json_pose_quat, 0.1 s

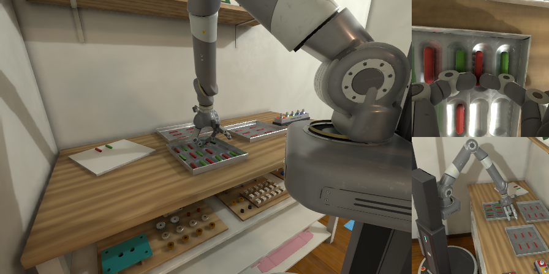R 505 -321 17, 15 -27 -95, -61 -78 13, 4, tips 0 -18 158, 30 115 165, 0 9 160, -30 115 164. Base. Camera 177 454 332, 37 -87 -32, -92 -38 -3
{"arm": {"position": [0.505, -0.321, 0.017], "rotation": [0.108, 0.937, -0.312, 0.115], "gripper": 0.004, "thumb": [0.000, -0.018, 0.158], "index": [0.030, 0.115, 0.165], "middle": [0.000, 0.009, 0.160], "ring": [-0.030, 0.115, 0.164]}, "base": [0.000, 0.000, 0.000]}

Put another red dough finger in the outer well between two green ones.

{"arm": {"position": [0.505, -0.321, 0.018], "gripper": 0.001, "thumb": [0.000, -0.016, 0.157], "middle": [0.000, 0.007, 0.159], "ring": [-0.030, 0.115, 0.165]}}
